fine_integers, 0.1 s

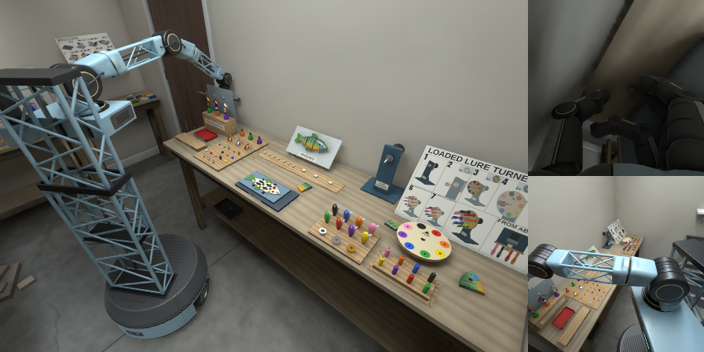R 880 -303 45, -1 1 -100, -100 8 1, 50, tips 0 -21 176, 30 46 178, 0 52 178, -30 -24 130. Base. Camera -779 -884 773, 79 16 -59, 17 -98 -4
88010,-30296,4481,21334,-23049,-160,5018,0,-2102,17621,3034,4584,17824,0,5245,17835,-3034,-2433,12989,0,0,0

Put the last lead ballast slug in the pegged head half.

87933,-30272,4157,21329,-23075,-116,5296,0,-2064,17609,3034,4625,17828,0,5609,17747,-3034,-2437,12956,-17,0,2
